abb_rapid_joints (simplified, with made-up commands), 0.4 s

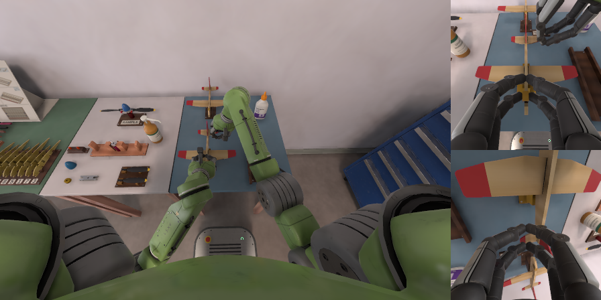R joints -20 -9 84 37 50 -117 -29, 549 24 146, 21 28 -94, -4 96 28, 0, tips 18 -6 147, 18 6 147, -18 6 147, -18 -6 147. L joints -41 -32 24 136 5 -108 154, 406 77 148, 74 1 -67, -2 -100 -3, 0, tips 18 6 146, 18 -7 146, -18 -12 147, -18 11 147. Torso joints 747. Base. Camera 101 -1 719, 53 -1 -85, -2 -100 0
T_ROB_R: MoveAbsJ [-19.9,-8.9,84.4,36.9,50.3,-116.6,-28.9], v10, fine, tool0;
T_ROB_R: g_MoveTo 0.0;
T_ROB_R: Set_thumb [18.1,-6.1,146.5];
T_ROB_R: Set_index [18.4,6.4,146.6];
T_ROB_R: Set_middle [-18.4,5.8,147.3];
T_ROB_R: Set_ring [-18.4,-6.2,147.3];
T_ROB_L: MoveAbsJ [-41.4,-32.0,23.8,136.1,4.7,-107.8,154.0], v10, fine, tool0;
T_ROB_L: g_MoveTo 0.0;
T_ROB_L: Set_thumb [18.4,6.2,145.5];
T_ROB_L: Set_index [18.4,-7.0,145.7];
T_ROB_L: Set_middle [-18.4,-11.7,147.3];
T_ROB_L: Set_ring [-18.4,11.3,146.9];
Set_torso [747.5];
Set_base [0.0,0.0,0.0];

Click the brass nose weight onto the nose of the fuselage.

T_ROB_R: MoveAbsJ [-19.8,-13.3,86.2,41.1,51.2,-113.9,-12.2], v50, fine, tool0;
T_ROB_R: Set_thumb [18.1,-3.1,145.3];
T_ROB_R: Set_index [18.4,2.3,144.5];
T_ROB_R: Set_middle [-18.4,-0.3,144.3];
T_ROB_R: Set_ring [-18.4,-0.2,144.3];
T_ROB_L: MoveAbsJ [-41.5,-31.7,24.8,136.4,5.7,-109.8,154.2], v10, fine, tool0;
T_ROB_L: g_MoveTo 0.3;
T_ROB_L: Set_thumb [18.4,4.9,145.0];
T_ROB_L: Set_index [18.4,-4.0,144.1];
T_ROB_L: Set_middle [-18.4,-4.0,144.2];
T_ROB_L: Set_ring [-18.4,3.7,143.9];
Set_torso [740.3];
